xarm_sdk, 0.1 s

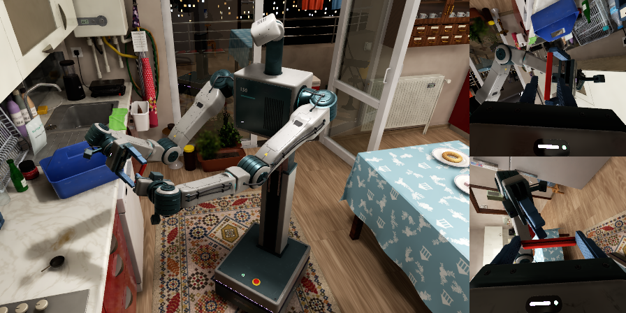R 699 -175 382, 6 92 -40, 24 -40 -88, 99. L 707 -133 383, -40 -89 -22, 79 -46 42, 34. Camera 1266 576 1012, -71 -45 -54, -54 84 0
right.set_servo_cartesian([699.3, -175.5, 381.7, -114.2, -14.1, 2.4])
right.set_gripper_position(765)
left.set_servo_cartesian([707.0, -132.7, 383.0, 117.9, 61.7, 1.0])
left.set_gripper_position(267)

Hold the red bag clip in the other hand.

right.set_servo_cartesian([699.3, -175.6, 381.7, -114.1, -14.1, 2.4])
right.set_gripper_position(689)
left.set_servo_cartesian([700.6, -146.7, 381.0, 117.5, 62.2, 0.0])
